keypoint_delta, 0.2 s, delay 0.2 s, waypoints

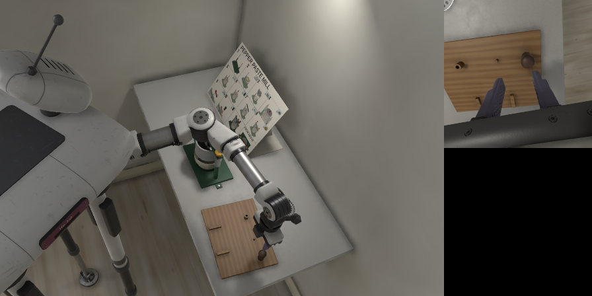R 242 1185 539, -1 100 0, 39 0 -92, 43. Camera 1304, 7 79 61, 100 -9 0

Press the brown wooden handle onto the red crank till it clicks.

R509521484501500501501500501
